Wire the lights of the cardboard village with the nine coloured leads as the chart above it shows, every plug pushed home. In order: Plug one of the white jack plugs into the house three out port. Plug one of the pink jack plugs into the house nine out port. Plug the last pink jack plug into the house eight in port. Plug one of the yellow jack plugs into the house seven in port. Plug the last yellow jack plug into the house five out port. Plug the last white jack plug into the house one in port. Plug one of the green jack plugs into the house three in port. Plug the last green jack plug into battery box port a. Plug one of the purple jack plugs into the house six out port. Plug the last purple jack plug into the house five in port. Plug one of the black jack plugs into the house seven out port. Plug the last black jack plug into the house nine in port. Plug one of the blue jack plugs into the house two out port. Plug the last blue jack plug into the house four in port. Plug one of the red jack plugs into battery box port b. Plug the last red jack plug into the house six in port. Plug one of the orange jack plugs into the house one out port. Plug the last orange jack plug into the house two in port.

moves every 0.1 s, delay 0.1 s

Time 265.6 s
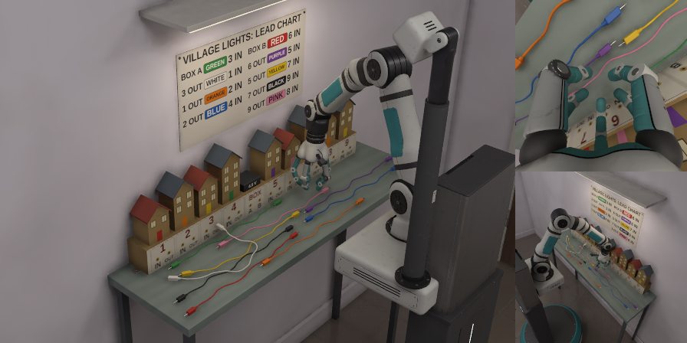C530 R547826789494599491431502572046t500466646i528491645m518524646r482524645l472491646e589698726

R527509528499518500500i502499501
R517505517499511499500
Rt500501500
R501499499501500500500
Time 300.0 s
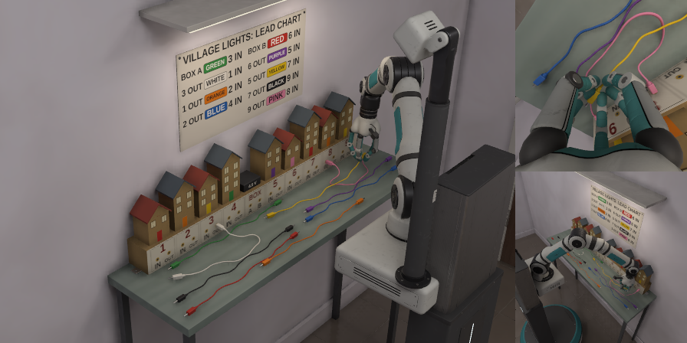C530 R593828838493599491426502568017t500484647i516495647m509513647r491515647l484493647e604716754

R462491467504468499500
R460492466503468500500r497485494
R462493466502468500500l506515494
R466498469502468500500r497484494
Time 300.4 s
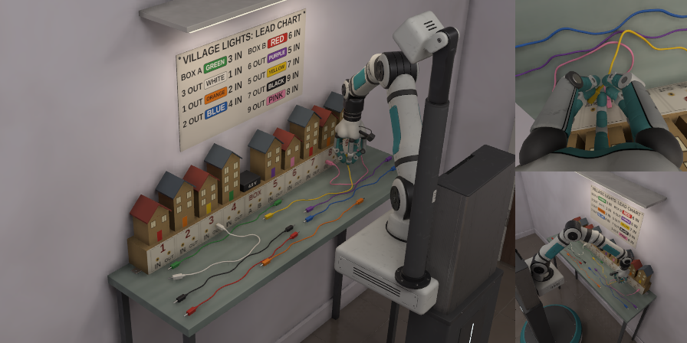C530 R578824826498600494403499526017t500484647i516495647m509513647r491515647l484493647e597708745

R471504473503468501500
R477512478503468501500l507515494
R482518482502469500500r497483493l507516493
R485519489502475500500
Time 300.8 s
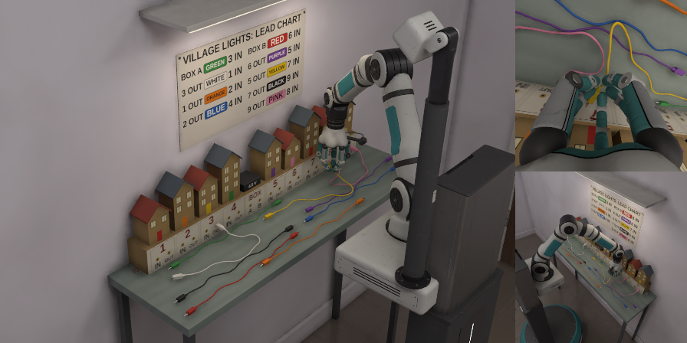C530 R565826814500600498403499477017t500484647i516495647m509513647r491515647l484493647e592704738

R488516495502482500500r496483493
R491512499501490501500
R494508502r496482493l507517493
R497503503
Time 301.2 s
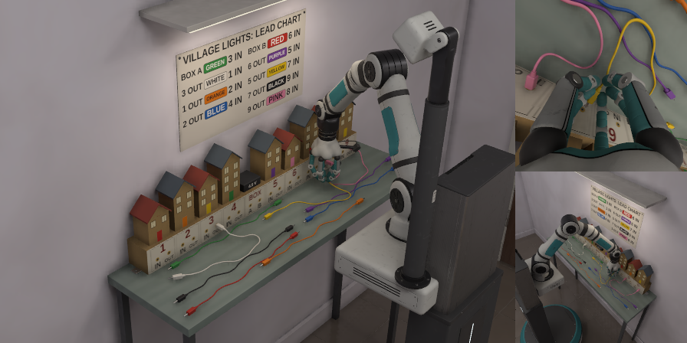C530 R559834812500600500413500450017t500484647i516495647m509513647r491515647l484494647e589705739

hold
R500499500
Rr496481492l508518493
hold
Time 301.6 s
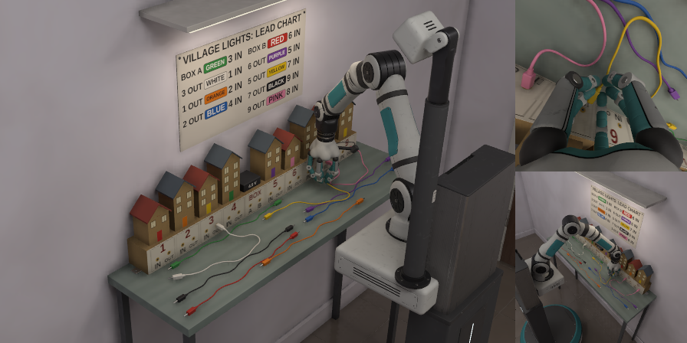C530 R558835812500600500413500450017t500484647i516495647m509513647r491515647l484494647e588706740

Rl508518492
R501499499
R500500500r496480492
R498501502502500502500l509519492
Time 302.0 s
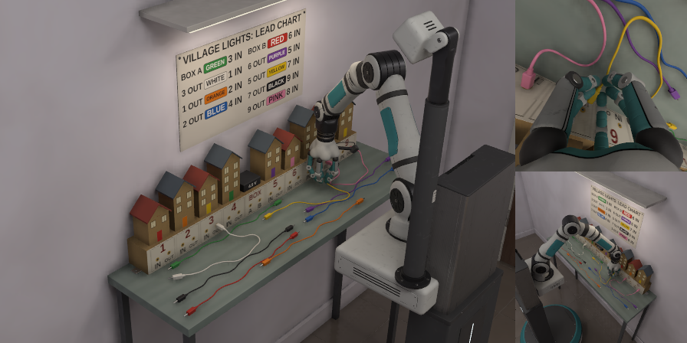C530 R558835812499600500413500450017t500484647i516495647m509513647r491515647l484494647e588706740

R497501503503500503500l509519491
R498500502r496479491
R498499502
R498499502
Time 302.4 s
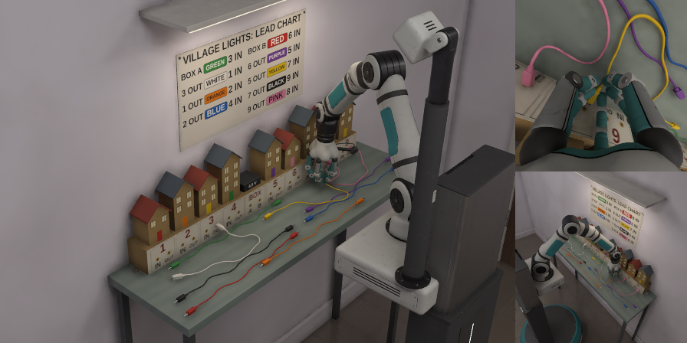C530 R557836814497600503413499450017t500484647i515495647m509513647r491515647l484494647e588706740

R499499501l509520491
R499499501
R499499501r496478490l510520490
hold
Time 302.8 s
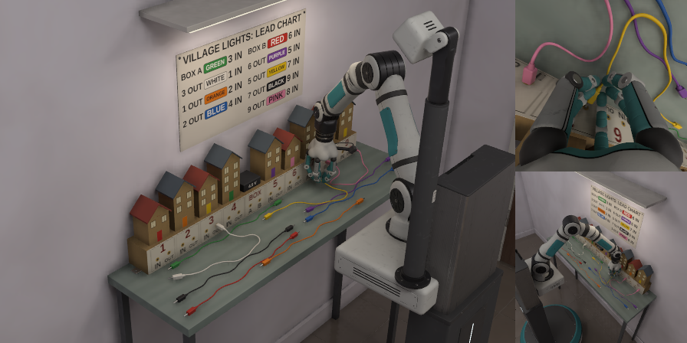C530 R556835815497600503413499450017t500484647i515495647m509513647r491515647l484494647e588707741

Rr495478490
hold
Rr495477490
Rl510521490
hold
R500499499
Rl510521489
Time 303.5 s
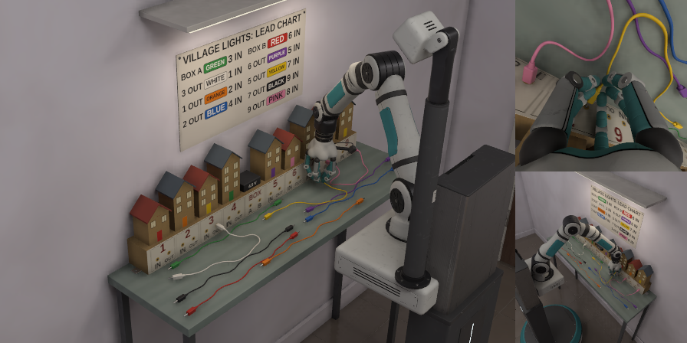C530 R556836815497600503413499450017t500484647i516495647m509513647r491514647l484494647e588707741

Rr495476490
Rl510522489
Rr495476489
hold
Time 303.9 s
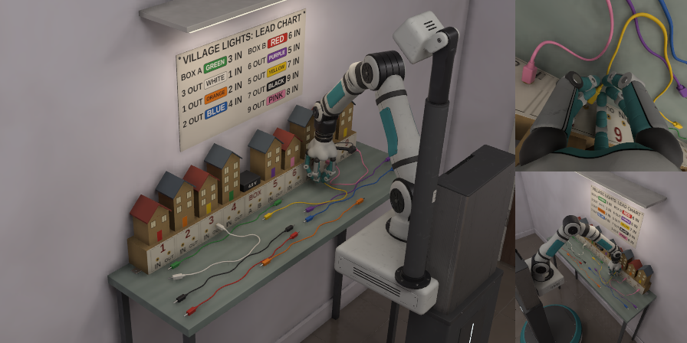C530 R555836815497600503413499450017t500484647i516495647m509513647r491515647l484494647e588707741

R500498500r495475489l511522489
R499497500
R499495500r494475489
R500495500501500501500l511523489
